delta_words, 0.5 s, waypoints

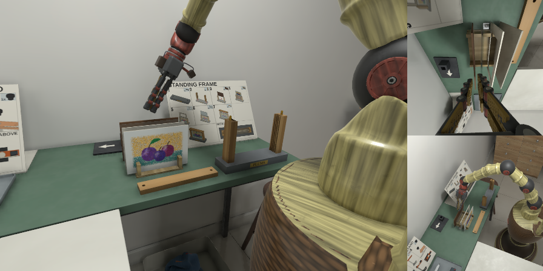R -180 173 762, -45 87 -19, 43 3 -90, 13. Base. Camera 1163, 1 35 94, 100 -3 0

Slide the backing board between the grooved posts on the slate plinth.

R right 2 down 32 away 5 tipaway 0 B500500500
